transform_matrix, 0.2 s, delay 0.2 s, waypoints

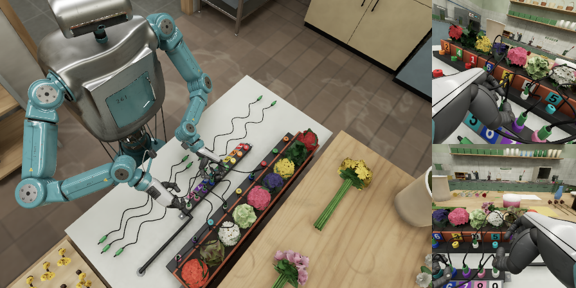R 546 -136 1028, 27 58 -76, 94 -34 7, 12, tips 17 28 107, 17 66 107, 7 43 74. L 561 14 925, 60 -59 -54, -70 -71 0, 8, tips 17 -30 106, 18 -64 108, 7 -43 74. Base. Camera 808 -325 1945, -30 40 -87, 74 67 5
right matrix: 0.221 0.937 0.271 0.546 0.736 -0.342 0.585 -0.136 0.640 0.070 -0.765 1.028; gripper: 0.012; thumb: 0.017 0.028 0.107; index: 0.017 0.066 0.107; middle: 0.007 0.043 0.074
left matrix: 0.384 -0.704 0.597 0.561 -0.385 -0.710 -0.590 0.014 0.839 -0.003 -0.544 0.925; gripper: 0.008; thumb: 0.017 -0.030 0.106; index: 0.018 -0.064 0.108; middle: 0.007 -0.043 0.074
base: 0.000 0.000 0.000

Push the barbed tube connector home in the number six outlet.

right matrix: 0.221 0.937 0.271 0.546 0.736 -0.342 0.585 -0.136 0.640 0.070 -0.765 1.027; thumb: 0.018 0.027 0.106; index: 0.017 0.067 0.108; middle: 0.006 0.043 0.074
left matrix: 0.354 -0.704 0.615 0.561 -0.351 -0.710 -0.611 0.014 0.867 0.000 -0.499 0.928; gripper: 0.009; thumb: 0.018 -0.030 0.107
base: -0.001 0.000 0.000
